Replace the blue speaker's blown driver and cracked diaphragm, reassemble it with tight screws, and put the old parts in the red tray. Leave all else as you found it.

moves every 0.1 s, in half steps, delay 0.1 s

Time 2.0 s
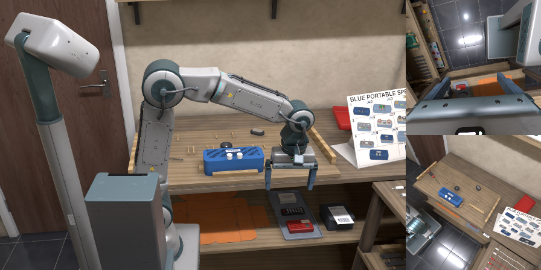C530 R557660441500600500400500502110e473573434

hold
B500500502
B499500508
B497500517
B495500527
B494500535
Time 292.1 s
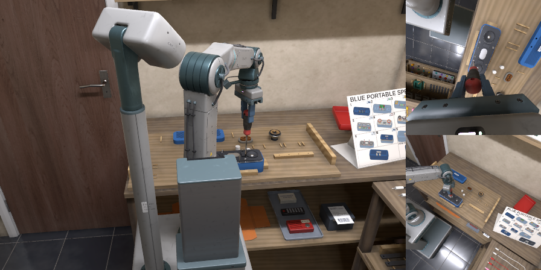C530 R536645524501600500444501583031e496572446

R500498500500384500500
R500498500500382500500
R500500500501382498500
R500500500501384498500
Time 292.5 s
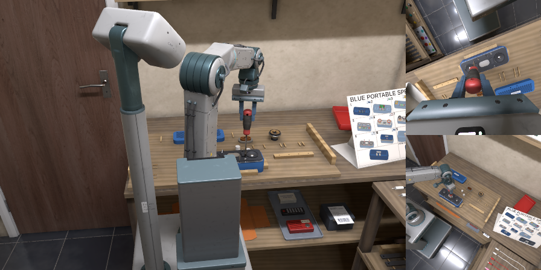C530 R536645524501600501400501499031e496572445

R500500500500382500500
R500500500500382500500
R500500500500382500500
R500498500500382500500
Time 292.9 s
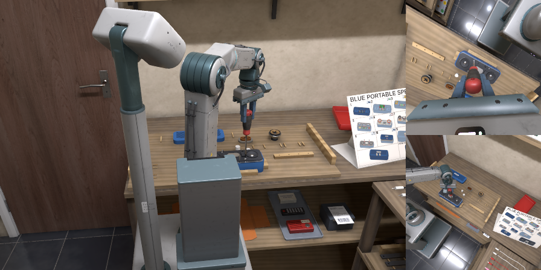C530 R536646524500600502438501422031e497572445

R500498500500384500500
R500500500500384500500
R500502500500390500500
R500510500500430500500
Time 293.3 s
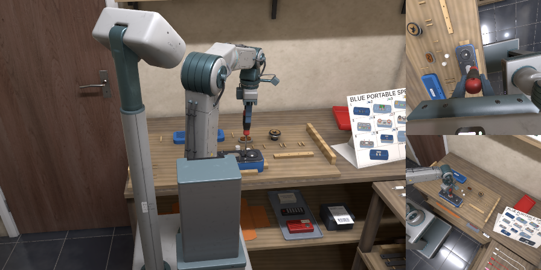C530 R536646524499600501518501402031e497572446

R500518500502484501500
R500514500500546500500
R500506500500592500500
R500504500500614500500
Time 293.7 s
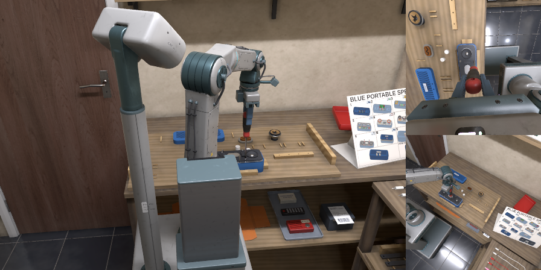C530 R536648524499600501494501400031e497572446

R500504500500618500500
R500504500500618500500
R500504500499620502500
R500504500499620502500
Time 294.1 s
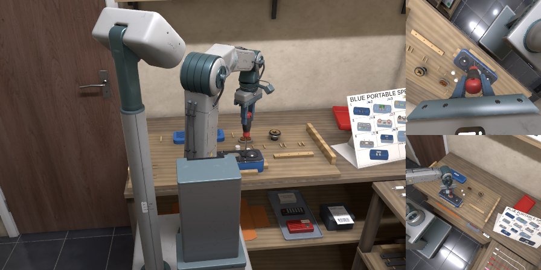C530 R536648524500600502419502441031e497572445

R499504502500618500500
R499504502500618500500
R502504501500620500500
R502504501500620500500
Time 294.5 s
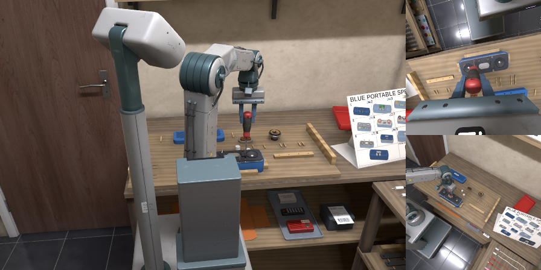C530 R536648524502600501401502514031e496572446

R500504500500620500500
R500504500500618500500
R500504500500618500500
R502504501500620500500
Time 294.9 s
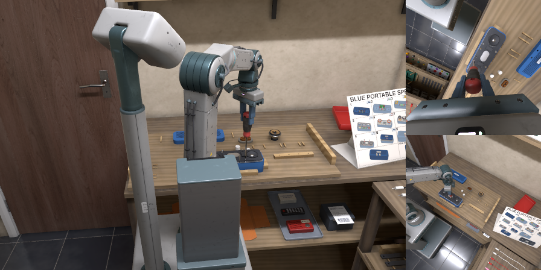C530 R536648524502600499457502590031e496572447

R502504501500620500500
R500504500501618498500
R500504500501618498500
R500504500501620498500
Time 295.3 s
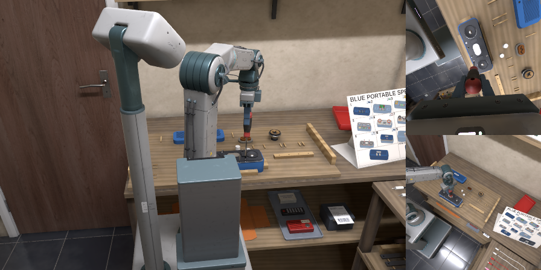C530 R536648524500600498543501590031e496572448

R502504501500620500500
R502504501500618500500
R502504501500610500500
R500504500499570497500
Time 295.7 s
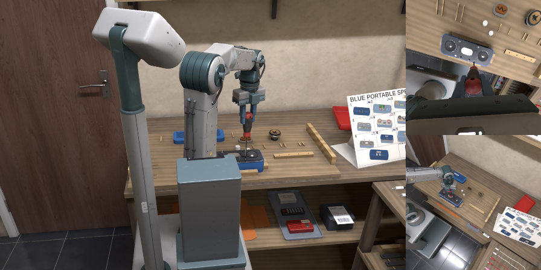C530 R536648524498600498596502527031e496572449

R500504500499528497500
hold
hold
R502494501
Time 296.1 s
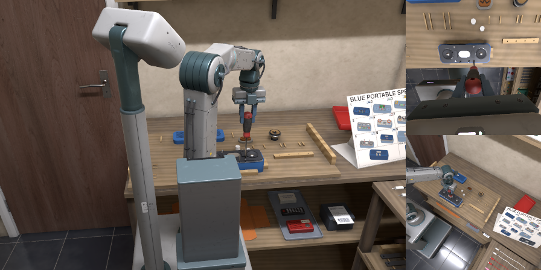C530 R536648524499600498599502515031e496572448

R502484501500492500500
R501486498501450498500
R501494498501406498500
R500498500500388500500
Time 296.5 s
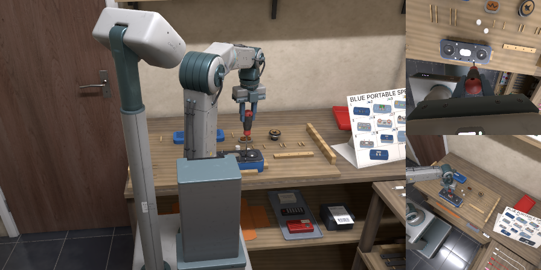C530 R536646524500600499592501540031e496572448

R499498502499384502500
R500500500500384500500
R500500500500384500500
R500500500500382500500
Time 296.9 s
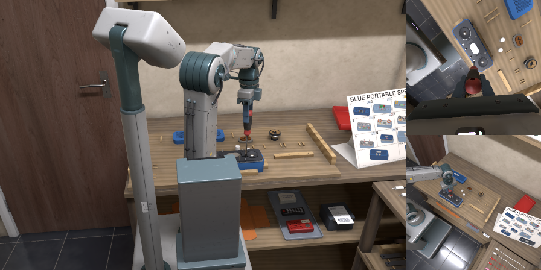C530 R536646524501600499518501598031e496572447

R500500500500382500500
R500500500500382500500
R500498500500382500500
R500500500500384500500
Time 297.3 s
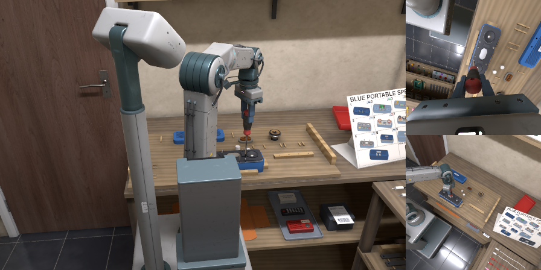C530 R536646524502600500444501583031e496572446

R500500500500384500500
R500500500500382500500
R500500500500382500500
R500500500500384500500
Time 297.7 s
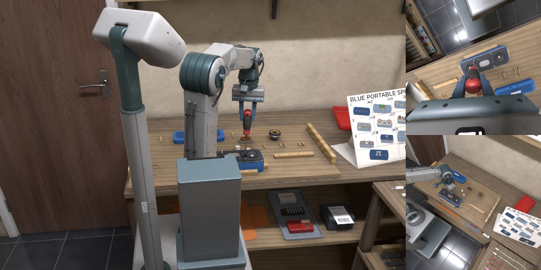C530 R536646524501600501400501499031e496572446

R500498500500382500500
R500498500500382500500
R500500500500382500500
R500500500500382500500
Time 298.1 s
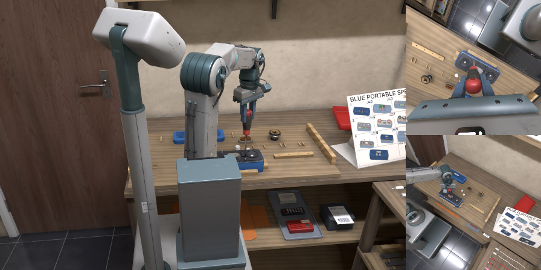C530 R536646524500600501438501422031e497572446

R500500500502384501500
R500500500503384499500
R500500500501390498500
R500510500500430500500
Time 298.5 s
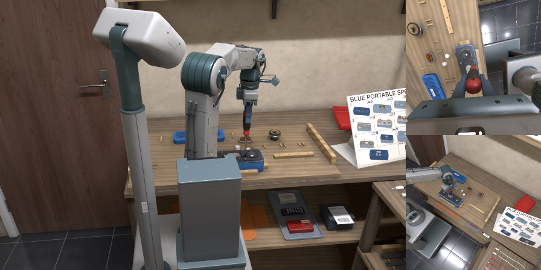C530 R536646524499600501518501402031e497572446

R500518500500484500500
R501514498500546500500
R501506498500592500500
R500504500500614500500
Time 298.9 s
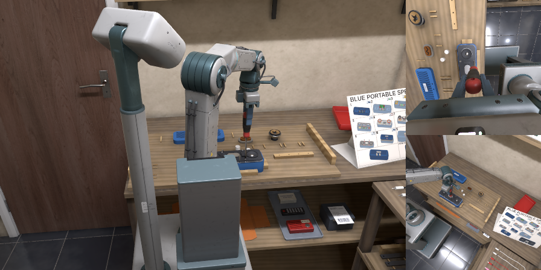C530 R536648524499600502505502400031e497572446

R499504502497618501500
R500504500499620502500
R500504500500620500500
R500504500500620500500
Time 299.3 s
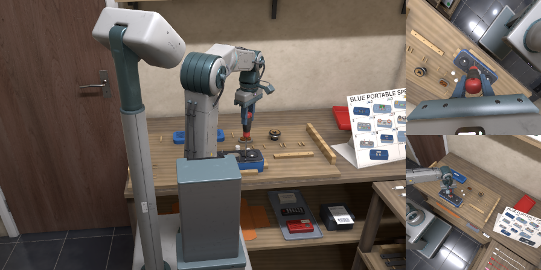C530 R536648524501600502419502441031e496572445

R499504502499618502500
R500504500500618500500
R500504500500620500500
R500504500500620500500
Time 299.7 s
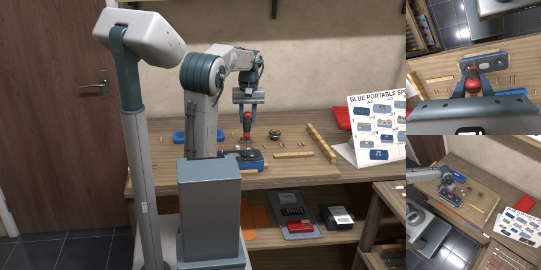C530 R536648524502600501403502525031e496572446

R501504503500620500500
R499504502500620500500
R502504501502618501500
R502504501502618501500
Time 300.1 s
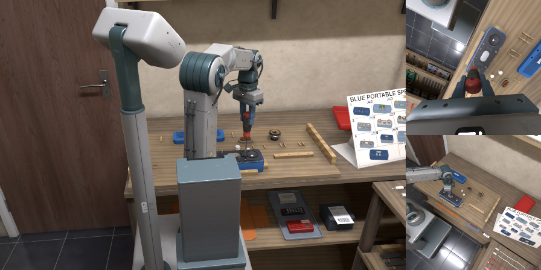C530 R536648524501600499457501590031e496572447

R499504502500620500500
R499504502501620498500
R500504500501620498500
R502504501501620498500
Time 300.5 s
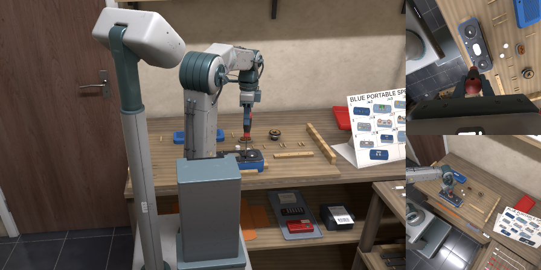C530 R536648524501600498533502595031e496572448

R502504501500618500500
R502504501501618498500
R500504500501612498500
R502504501501572498500
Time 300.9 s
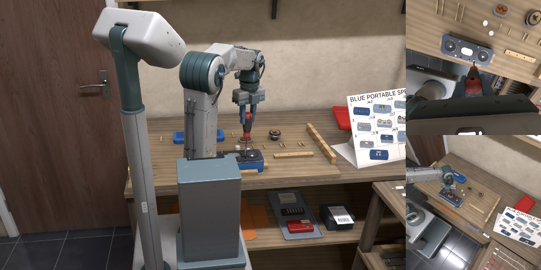C530 R536648524499600498596502527031e496572448

R502504501
hold
hold
R502494501
R502484501501494498500
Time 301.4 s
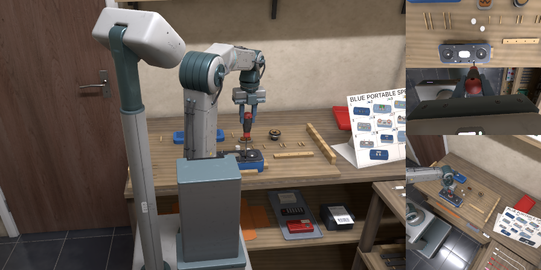C530 R536648524498600499599502516031e496572448

R500478500501454498500
R498480499500408500500
R499484502500388500500
R496488502500384500500
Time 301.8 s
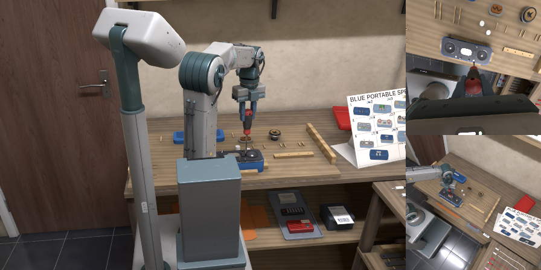C530 R536644524500600499582501558031e496572447

R489488505500384500500
R483488508500384500500
R478492511500384500500
R473496515500384500500
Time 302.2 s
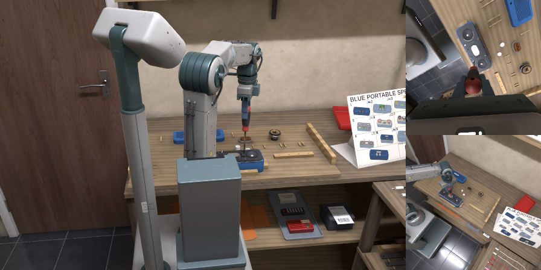C530 R533641526501600499508501600031e495572446

R469498517500384500500
R466500518500384500500
R464500517500384500500
R463498518500384500500
